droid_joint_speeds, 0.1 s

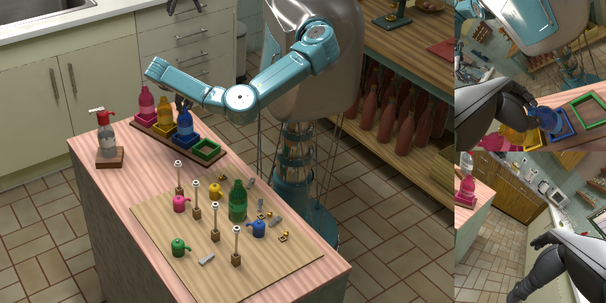R joints 26 122 -38 132 81 -30 39, 357 -426 1124, 0 0 -100, 100 0 0, 96, tips 15 -12 123, 21 106 124, 4 106 125. L joints 70 27 -65 79 104 -93 -80, 441 101 1032, 0 0 -100, 63 78 -1, 21, tips 15 -28 125, 24 -63 126, 7 -65 126. Torso joints 396. Base. Camera 609 1622 2098, -16 -76 -63, -98 20 0

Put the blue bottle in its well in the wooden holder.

[0.00, 0.00, 0.00, 0.00, 0.00, 0.00, 0.00, 0.00, 0.000, 0.000, 0.000, 0.000, 0.000, 0.000, 0.000, 0.000, 0.000, 0.01, 0.00, 0.00, 0.01, 0.00, -0.01, 0.01, 0.73, 0.000, 0.016, 0.000, 0.000, -0.011, 0.000, 0.000, -0.010, 0.000, 0.000, 0.000, 0.000, 0.00]
